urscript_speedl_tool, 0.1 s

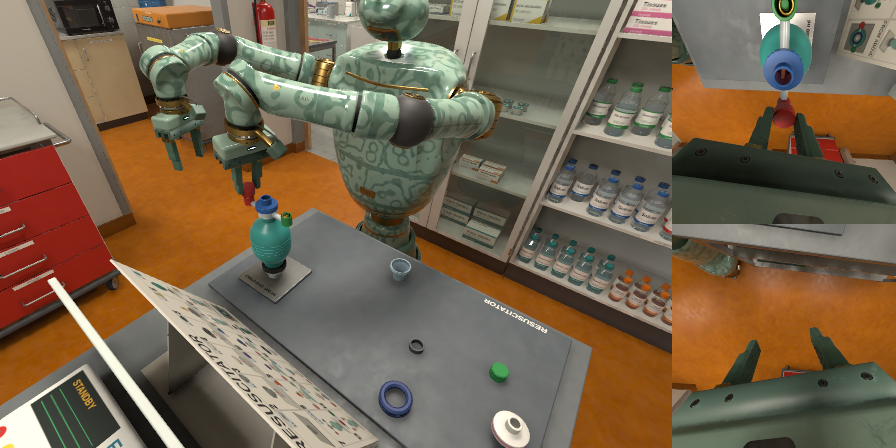R -363 388 772, 0 100 0, -35 0 -94, 70. L -181 370 617, -13 98 15, -77 0 -64, 30. Base. Camera 625, 1 61 79, 100 -2 0

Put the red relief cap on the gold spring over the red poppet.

speedl(in_tool([0.000, 0.000, 0.000, 0.00, 0.00, 0.00]), a=5) # right
rq_move(92) # right
speedl(in_tool([-0.002, -0.003, 0.011, 0.00, 0.00, 0.00]), a=5) # left
rq_move(190) # left
set_base([0.000, 0.000, 0.00])
